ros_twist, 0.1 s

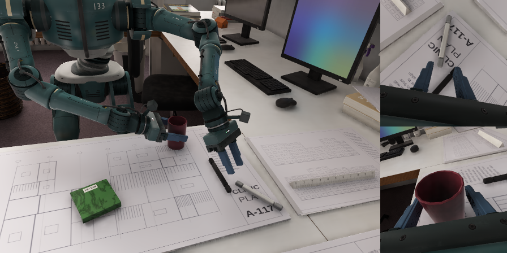R 468 277 64, 0 95 -32, 100 0 1, 80. L 683 378 75, 48 32 -82, 55 -84 -1, 38. Camera 1194 34 597, -78 30 -56, 31 95 8

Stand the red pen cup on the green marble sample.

right_twist: {linear: {x: 0.000, y: 0.000, z: 0.000}, angular: {x: 0.00, y: 0.00, z: 0.00}}
right_gripper: {position: 0.080}
left_twist: {linear: {x: 0.000, y: 0.000, z: 0.000}, angular: {x: 0.00, y: 0.00, z: 0.00}}
left_gripper: {position: 0.038}
